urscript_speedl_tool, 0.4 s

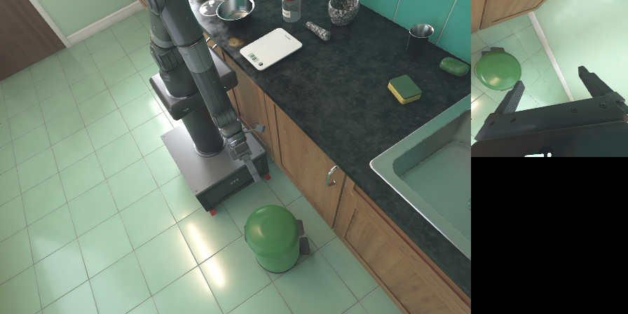R -103 901 491, 36 64 -68, 16 -76 -63, 110. Camera 1722, -16 83 53, 98 19 0

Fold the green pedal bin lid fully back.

speedl(in_tool([0.050, -0.170, 0.172, 0.03, 0.08, -0.10]), a=5)
rq_move(0)
